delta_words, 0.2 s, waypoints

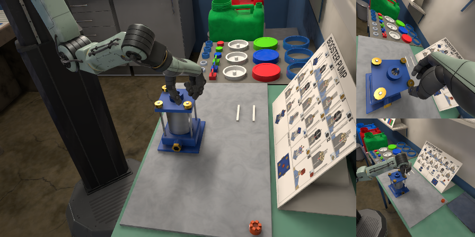R -42 519 775, 0 100 1, 84 0 54, 34, tips 19 29 149, 31 82 150, 8 83 150, -13 49 79. Base. Camera 1548, -8 61 79, 99 13 0

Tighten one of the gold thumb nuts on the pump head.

R down 14 tipaway 0 close 1t500500500i500500500m500500500r500500500 B500500500
